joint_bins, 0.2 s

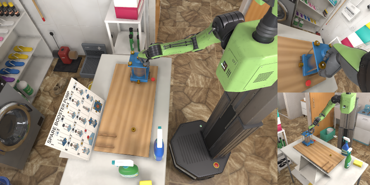R joints -5 36 117 -99 64, 397 -403 208, -9 -5 -99, 51 -86 0, 23, tips 15 22 124, 15 76 125, 6 43 74, -10 40 66. Torso joints 909. Base. Camera 532 426 1169, -5 -54 -84, -98 19 -7

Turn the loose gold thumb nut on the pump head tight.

135 128 131 113 132 63 128 127 128 129 127 128 128 128 128 128 128 128 128 128 128 128
